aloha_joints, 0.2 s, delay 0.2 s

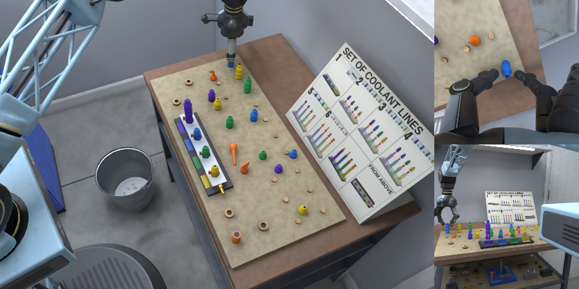R joints -31 65 -18 60 22 55 -42, 876 352 83, 3 5 -100, 60 80 6, 32, tips 0 -29 176, 30 125 157, 0 26 178, -30 125 157. Torso joints 582. Base. Camera 297 -450 957, 30 47 -83, 84 -54 0
[-0.542, 1.140, -0.311, 1.042, 0.391, 0.964, -0.734, 0.21, 0.000, -0.029, 0.176, 0.030, 0.125, 0.157, 0.000, 0.026, 0.178, -0.030, 0.125, 0.157, 0.582, 0.000, 0.000, 0.000]

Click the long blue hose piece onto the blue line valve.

[-0.540, 1.148, -0.308, 1.045, 0.392, 0.952, -0.736, 0.20, 0.000, -0.028, 0.176, 0.030, 0.124, 0.158, 0.000, 0.024, 0.178, -0.030, 0.124, 0.158, 0.582, 0.000, 0.000, 0.000]
